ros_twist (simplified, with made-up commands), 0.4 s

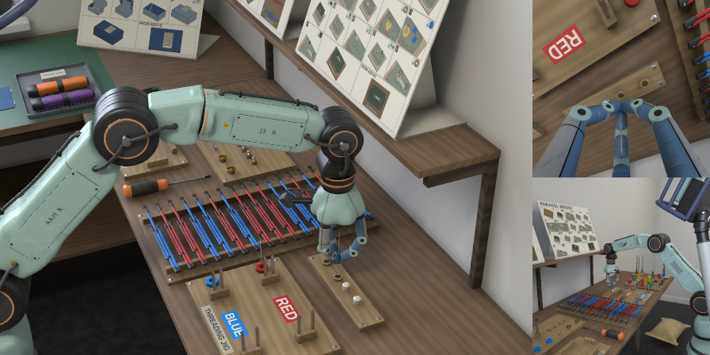R 580 -113 62, 1 -1 -100, 86 52 0, 5, tips 0 -10 146, 8 4 146, -10 6 146. Base. Camera 73 -1149 952, 29 80 -53, 93 -36 -4

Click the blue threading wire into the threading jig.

twist: {linear: {x: -0.140, y: 0.052, z: 0.096}, angular: {x: 0.00, y: 0.00, z: 0.00}}
gripper: {position: 0.000}
thumb: {thumb_x: 0.000, thumb_y: 0.000, thumb_z: 0.000}
index: {index_x: 0.000, index_y: 0.000, index_z: 0.000}
middle: {middle_x: 0.000, middle_y: 0.000, middle_z: 0.000}
cmd_vel: {linear: {x: 0.000, y: 0.000}, angular: {z: 0.000}}
